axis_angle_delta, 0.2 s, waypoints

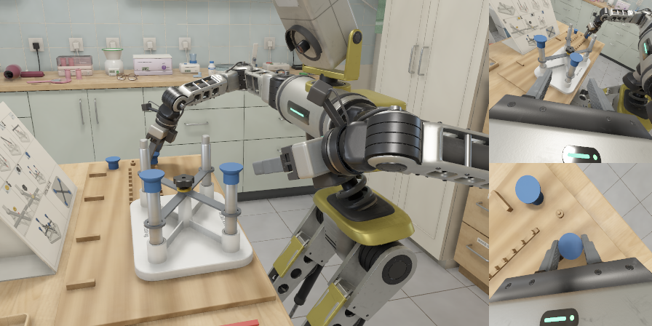R 410 -445 48, 36 -22 -91, -53 -85 0, 40. L 267 279 275, 34 -85 -40, -93 -37 0, 68. Base. Camera 507 854 507, -28 -89 -35, -96 30 2

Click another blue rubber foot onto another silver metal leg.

right position: 0.1 0.8 2.7; rotation: 0.00 0.00 1.00 1.0; gripper: 3.9
left position: 0.0 0.0 0.0
base: 0.0 0.0 0.0
